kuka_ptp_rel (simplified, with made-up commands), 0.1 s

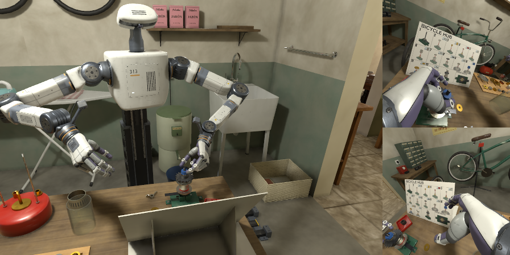R joints 20 73 -25 119 -108 38 -119, 527 -254 1051, 13 70 -70, 98 -18 0, 80, tips 15 -1 124, 24 94 125, 6 94 125, -10 40 66, -21 39 59. L joints 56 52 -93 113 -8 -19 143, 502 41 932, 2 -85 -53, -100 -2 -1, 24, tips 16 -19 124, 15 -73 125, 7 -42 70, -10 -41 61, -22 -40 55. Torso joints 757. Base. Camera 1230 -329 1470, -81 44 -40, 47 88 1

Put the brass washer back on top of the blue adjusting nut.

R: PTP_REL {A1 0.05, A2 -0.07, A3 -0.03, A4 -0.04, A5 -0.01, A6 0.05, A7 -0.03}
R: GRIP(79.8)
L: PTP_REL {A1 0.00, A2 -0.02, A3 0.01, A4 -0.05, A5 0.02, A6 0.04, A7 -0.01}
L: GRIP(22.2)
L: SET_thumb({thumb_x -0.7, thumb_y -1.1, thumb_z -0.1})
L: SET_middle({middle_x 0.0, middle_y -0.3, middle_z 0.9})
